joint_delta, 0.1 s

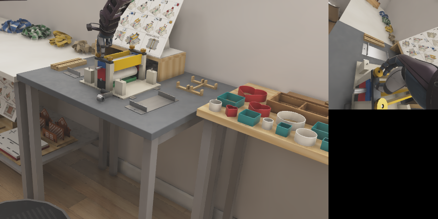R joints 83 19 -126 94 58 -17 28, 442 54 974, 0 0 -100, 32 95 0, 29, tips 13 21 104, 22 66 106, 5 61 106, -8 34 56, -18 33 50. Torso joints 855. Base. Camera -287 -1295 1415, 57 71 -40, 80 -60 8

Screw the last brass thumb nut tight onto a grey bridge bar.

R504461501456559502467493t499500500i498490498m500495498r500500500l500500500 T499 B500500499
